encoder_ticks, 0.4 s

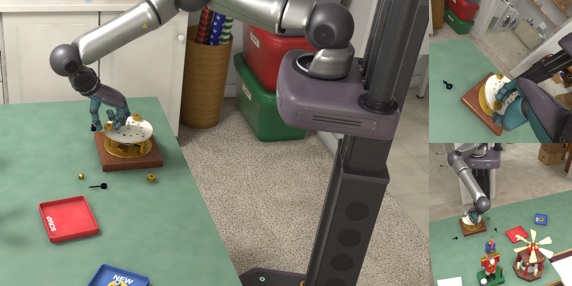R joints 16 89 60 56 110 -103 1, 576 16 98, 0 0 -100, -83 -56 0, 30, tips 14 24 124, 24 69 126, 6 69 125, -10 40 66, -21 39 59. Torso joints 843. Base. Camera 260 1416 977, 2 -84 -54, -99 -9 11
2228,3059,2735,2680,3294,872,2064,30,14,24,124,24,69,126,6,69,125,-10,40,66,-21,39,59,843,0,0,2048

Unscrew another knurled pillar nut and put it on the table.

2327,3112,2825,2602,3500,929,2537,29,14,24,124,24,69,126,6,70,125,-10,40,66,-21,39,59,843,0,0,2048
